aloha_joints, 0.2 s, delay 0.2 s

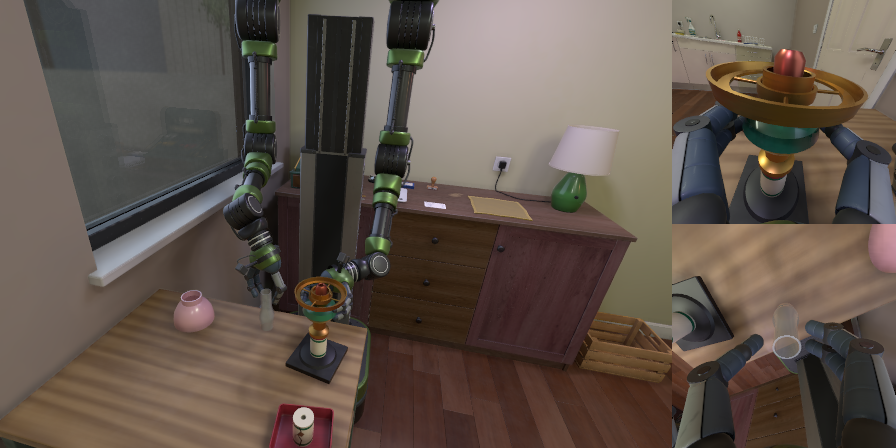R joints -12 -1 82 36 -60 115, 470 -81 872, 0 0 -100, -43 -90 0, 46, tips 0 -32 145, 12 31 147, -12 31 146. L joints -5 0 48 121 -60 -48, 549 80 922, 97 -22 -4, -22 -97 3, 67, tips 0 42 145, 12 -39 146, -12 -44 146. Torso joints 820. Base. Camera 1175 179 1420, -91 -11 -41, -14 99 6
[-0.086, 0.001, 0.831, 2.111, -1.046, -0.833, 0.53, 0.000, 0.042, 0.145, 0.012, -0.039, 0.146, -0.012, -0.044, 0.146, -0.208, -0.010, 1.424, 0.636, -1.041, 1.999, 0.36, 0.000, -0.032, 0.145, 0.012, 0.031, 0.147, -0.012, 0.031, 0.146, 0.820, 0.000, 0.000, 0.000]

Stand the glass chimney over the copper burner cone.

[-0.087, 0.000, 0.834, 2.112, -1.045, -0.831, 0.42, 0.000, 0.001, 0.132, 0.012, -0.010, 0.140, -0.012, -0.007, 0.137, -0.208, 0.012, 1.317, 0.671, -0.971, 1.936, 0.25, 0.000, -0.024, 0.145, 0.012, 0.023, 0.147, -0.012, 0.024, 0.146, 0.820, 0.000, 0.000, 0.000]
